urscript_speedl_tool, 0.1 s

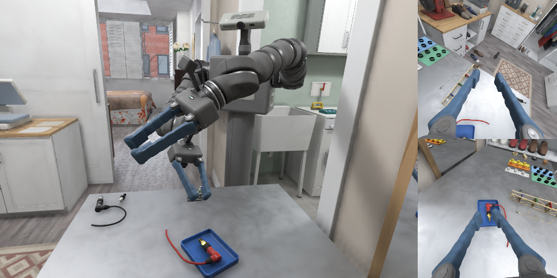R -16 331 561, 36 56 -74, -79 -24 -57, 26. L -132 147 415, -78 52 -36, -50 -17 85, 38. Camera 456, 1 29 96, 100 -3 0

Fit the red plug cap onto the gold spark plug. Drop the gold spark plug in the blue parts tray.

speedl(in_tool([0.016, -0.030, -0.083, 0.00, 0.00, 0.00]), a=5) # right
rq_move(201) # right
speedl(in_tool([0.000, 0.000, 0.000, 0.00, 0.00, 0.00]), a=5) # left
rq_move(177) # left
